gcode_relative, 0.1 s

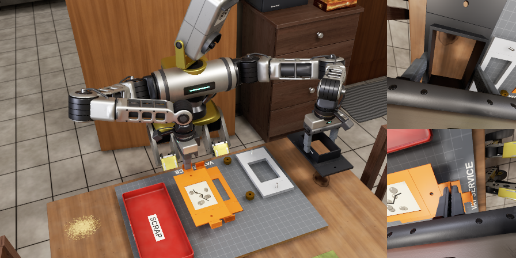R 339 -125 80, -1 1 -100, -100 -3 1, 3. L 456 287 130, -1 0 -100, 2 -100 0, 79. Base. Camera 1303 -369 968, -77 22 -60, 31 95 -5

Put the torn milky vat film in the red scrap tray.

T1 G91 G1 X6.7 Y-23.1 Z0.1 A0.0 B0.0 C0.0 S0.0
T2 G91 G1 X0.0 Y0.0 Z0.0 A0.0 B0.0 C0.0 S69.4
